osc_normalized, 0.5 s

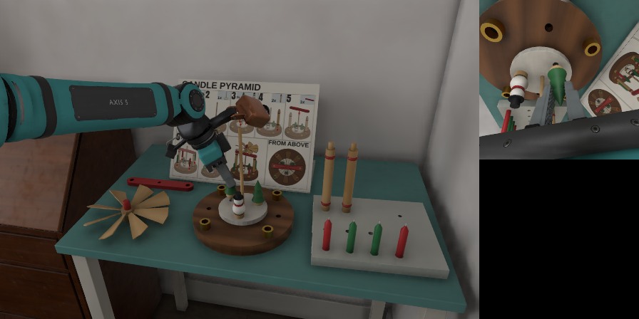R 699 41 909, 35 -25 -91, 57 82 0, 18. Camera 151 -529 1394, 63 61 -48, 68 -73 -4

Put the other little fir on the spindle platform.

[-0.001, -0.003, -0.075, 0.000, 0.000, 0.000, 1.00]
